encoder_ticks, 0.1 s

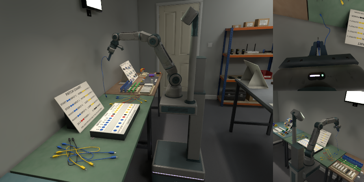R joints -16 22 -25 69 8 62 -22, 684 -27 431, 47 -8 -88, -20 96 -19, 11. Torso joints 519. Base. Camera 34 1477 639, 24 -92 -32, -97 -24 -5
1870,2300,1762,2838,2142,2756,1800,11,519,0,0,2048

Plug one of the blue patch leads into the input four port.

1871,2244,1759,2824,2181,2734,1888,7,519,0,0,2048
